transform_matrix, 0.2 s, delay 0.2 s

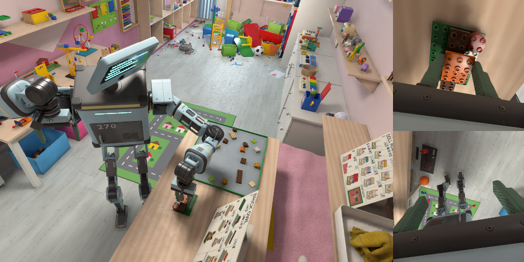R 400 -164 425, 0 0 -100, 0 -100 0, 110. L 487 307 57, -1 0 -100, -51 -86 0, 47. Base. Camera 1150 167 1081, -73 19 -65, 19 98 8
right matrix: 1.000 0.000 0.002 0.400 0.000 -1.000 0.001 -0.164 0.002 -0.001 -1.000 0.425; gripper: 0.110
left matrix: 0.860 -0.509 -0.008 0.487 -0.509 -0.861 0.001 0.307 -0.008 0.003 -1.000 0.057; gripper: 0.047
base: 0.000 0.000 0.000

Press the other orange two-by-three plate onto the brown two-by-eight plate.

left matrix: 0.860 -0.510 -0.007 0.486 -0.510 -0.860 0.001 0.307 -0.007 0.003 -1.000 0.052; gripper: 0.037
